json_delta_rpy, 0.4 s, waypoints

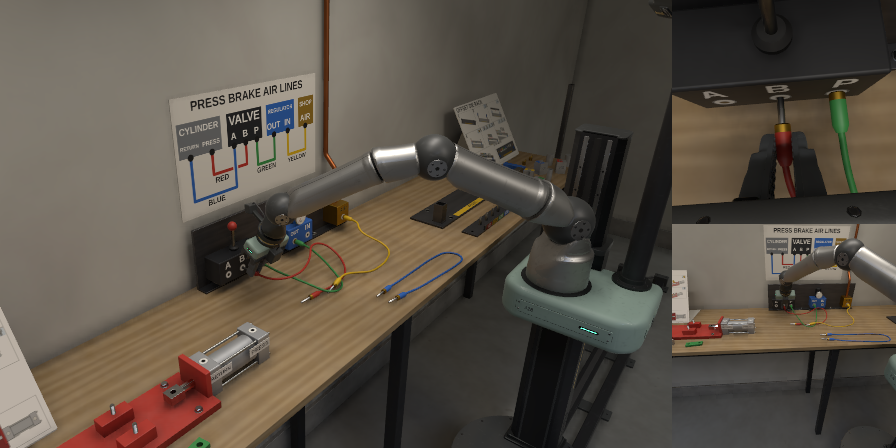R 478 -619 907, 0 -47 -88, -100 0 0, 13. Camera 1304 294 1598, -71 -56 -42, -62 78 2

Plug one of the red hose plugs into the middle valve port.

{"arm": {"position": {"x": -0.4, "y": -10.5, "z": 0.2}, "rotation": {"roll": -0.1, "pitch": 0.0, "yaw": 0.0}, "grip": 0.00}}
